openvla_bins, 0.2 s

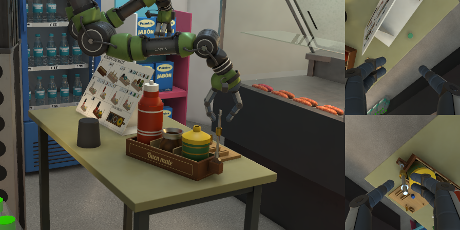R 152 3 1643, -9 94 34, -99 -10 0, 31, tips 0 -25 145, 12 24 146, -12 24 146. L -34 -297 2187, -5 96 27, 35 -24 91, 64, tips 0 41 146, 12 -40 147, -12 -40 147. Base. Camera 666, 5 -96 -28

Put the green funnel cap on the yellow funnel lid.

128 112 124 133 130 122 64 128 128 128 128 128 128 128 128 128 128 128 128 128 128 128 130 128 128 128 128 128 128 128 128 128 128 128 128
